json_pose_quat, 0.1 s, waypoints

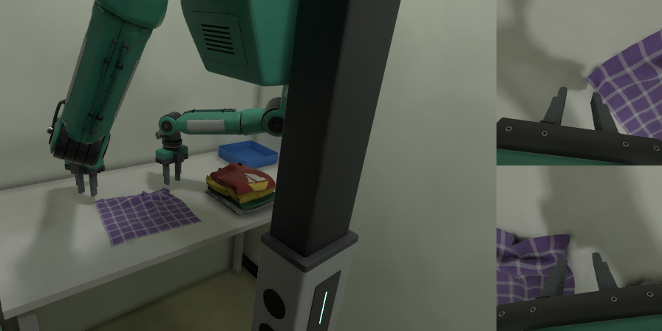R 535 -50 49, -1 0 -100, 18 -98 0, 39. L 598 224 49, 1 -1 -100, -84 -55 0, 36. Base. Camera -474 533 603, 67 -63 -38, -66 -75 9
{"right": {"position": [0.535, -0.050, 0.049], "rotation": [0.000, -0.996, -0.088, 0.007], "gripper": 0.039}, "left": {"position": [0.598, 0.224, 0.049], "rotation": [0.003, 0.880, -0.476, 0.008], "gripper": 0.036}, "base": [0.000, 0.000, 0.000]}

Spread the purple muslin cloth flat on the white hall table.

{"right": {"position": [0.542, -0.050, 0.059], "rotation": [0.002, -0.987, -0.162, 0.004]}, "left": {"position": [0.599, 0.225, 0.059], "rotation": [0.007, 0.856, -0.517, 0.016]}}
